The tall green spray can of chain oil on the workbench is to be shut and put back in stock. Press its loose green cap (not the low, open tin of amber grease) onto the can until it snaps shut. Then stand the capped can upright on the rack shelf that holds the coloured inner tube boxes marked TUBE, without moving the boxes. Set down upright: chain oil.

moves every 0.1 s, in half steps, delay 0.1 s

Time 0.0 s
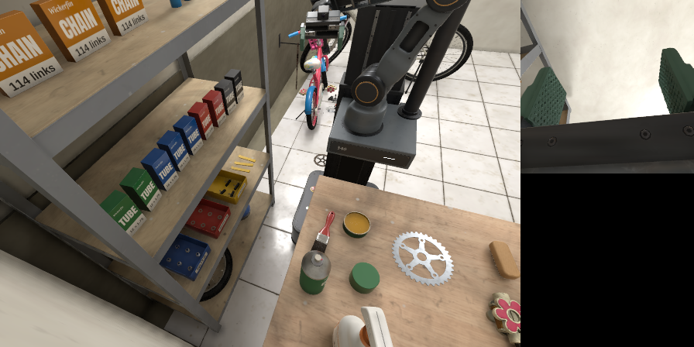C550 R535577431482525405598498481094e608547428

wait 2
R497504499502498499500
R494508496504496501500
R491512493507494502500
R488518490511490500500
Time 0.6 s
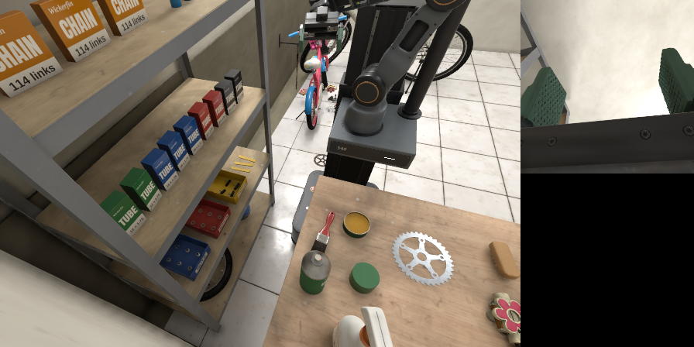C550 R534578430484527405599499483094e608546429

R485526488513488502500
R484530485516484503500
R482536479520482503500
R478542476524478506500
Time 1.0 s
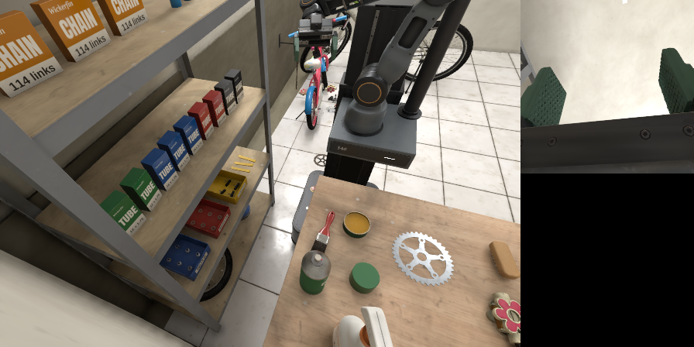C550 R532583427492535407600501492094e606545434

R477546472524474508500
R477552466528470511500
R477556461529466515500
R476560458530462517500
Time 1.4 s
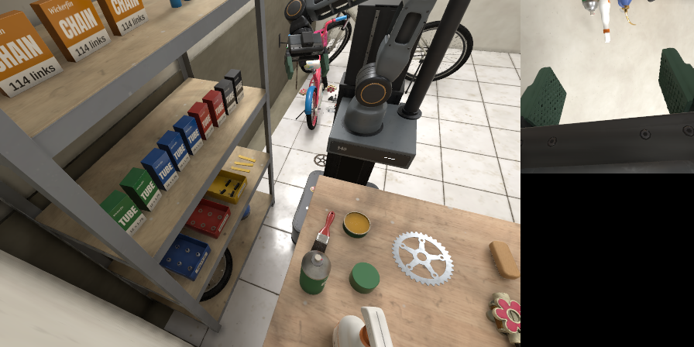C550 R526594420510555417598508516094e600543441

R475564454529458521500
R476566445529454526500
R479566437528450530500
R482566432527446533500
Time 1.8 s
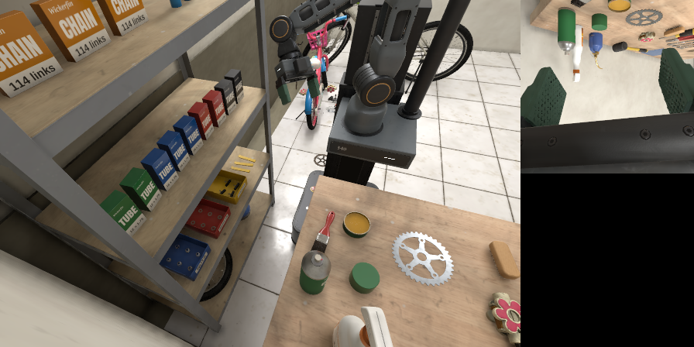C550 R520608409523574437585516550094e588541445

R483566425524442536500
R487564417522438537500
R492562409518436538500
R498560401513434540500
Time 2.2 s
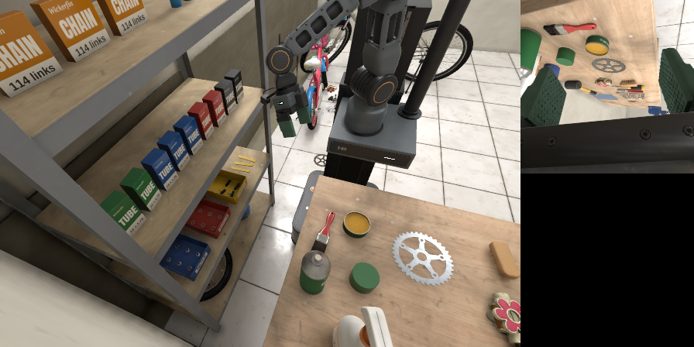C550 R517621395525588460554521581094e576542441

R507556395511432541500
R517552389506430540500
R528550385503430537500
R537546386500432536500
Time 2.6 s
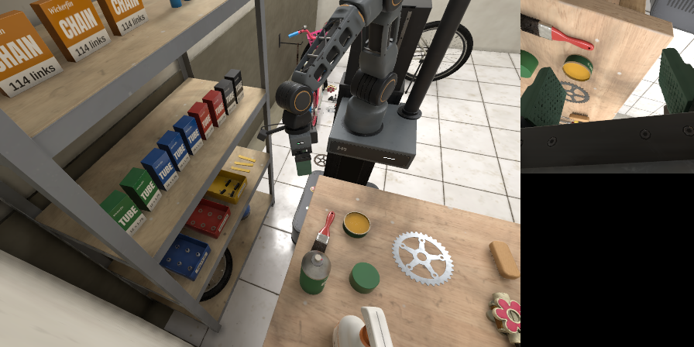C550 R518633372512597479499521598094e568545430

R548542387497434533500
R558538391495436532500
R565534398493440528500
R568530407492444524500
